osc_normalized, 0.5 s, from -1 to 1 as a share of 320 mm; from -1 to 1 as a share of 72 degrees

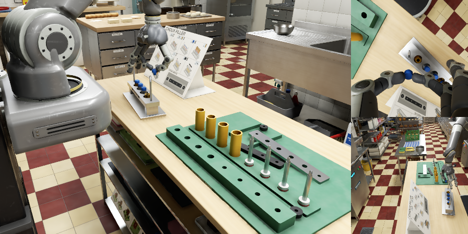R 490 381 1027, -1 -1 -100, -54 84 0, 13, tips 0 -22 158, 30 95 177, 0 15 161, -30 94 176. Base. Camera -19 -650 1375, 46 78 -44, 86 -51 0

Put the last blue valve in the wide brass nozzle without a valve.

[-0.068, 0.082, -0.208, 0.002, -0.001, 0.105, 1.00, 0.000, 0.000, 0.000, 0.000, 0.000, 0.000, 0.000, 0.000, 0.000, 0.000, 0.000, 0.000, 0.000, 0.000, 0.000]
